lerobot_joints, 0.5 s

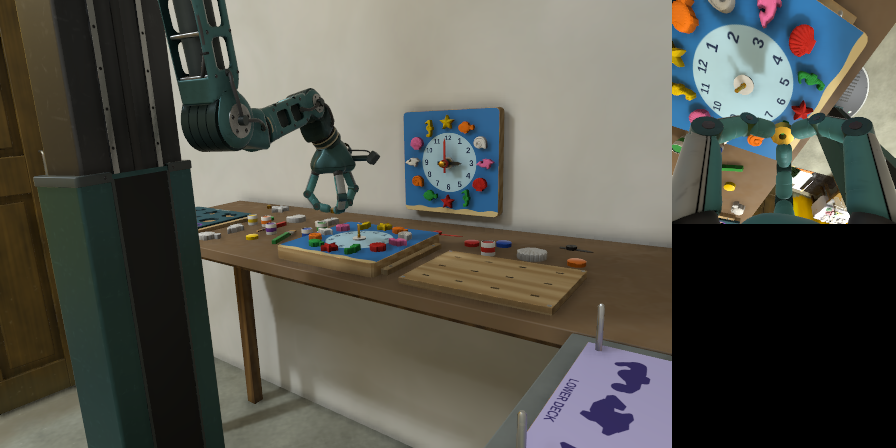R joints -91 1 101 -12 -63 -161, 97 369 107, 0 0 -100, -28 -96 0, 20, tips 0 -20 136, 15 9 136, -15 9 136. Torso joints 827. Base. Camera 609 -562 325, -47 85 -22, 88 47 -6
{"j1.pos": -90.6, "j2.pos": 0.6, "j3.pos": 100.7, "j4.pos": -12.1, "j5.pos": -63.1, "j6.pos": -161.3, "grip.pos": 14, "thumb_x.pos": 0.0, "thumb_y.pos": -19.8, "thumb_z.pos": 135.9, "index_x.pos": 15.3, "index_y.pos": 8.9, "index_z.pos": 135.8, "middle_x.pos": -15.4, "middle_y.pos": 8.9, "middle_z.pos": 135.7, "t1.pos": 827.3, "forward.pos": 0.0, "left.pos": 0.0, "turn_left.pos": 0.0}

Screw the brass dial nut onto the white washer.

{"j1.pos": -90.7, "j2.pos": 0.8, "j3.pos": 100.5, "j4.pos": -12.1, "j5.pos": -63.2, "j6.pos": -161.3, "grip.pos": 4, "thumb_x.pos": 0.0, "thumb_y.pos": -16.2, "thumb_z.pos": 134.0, "index_x.pos": 10.3, "index_y.pos": 3.8, "index_z.pos": 131.8, "middle_x.pos": -10.4, "middle_y.pos": 4.4, "middle_z.pos": 131.8, "t1.pos": 827.3, "forward.pos": 122.3, "left.pos": 17.9, "turn_left.pos": 17.1}
